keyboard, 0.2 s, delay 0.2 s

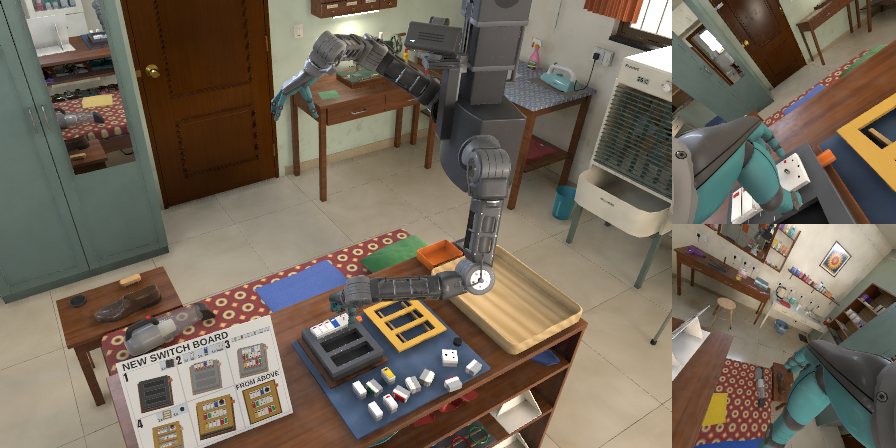R -119 692 1540, 0 100 0, -99 0 -12, 96, tips 15 -12 123, 21 106 124, 4 106 125, -13 107 122. L 32 1288 1288, 2 100 -3, 53 -3 -85, 37, tips 15 -11 124, 15 -80 125, 7 -45 64, -10 -42 57. Base. Camera 1380, 0 58 82, 100 0 0

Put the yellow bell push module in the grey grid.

L> d31 r4 s44 z4 thumb 0 -1 0 index 0 1 0 middle 0 1 3 ring 0 0 2
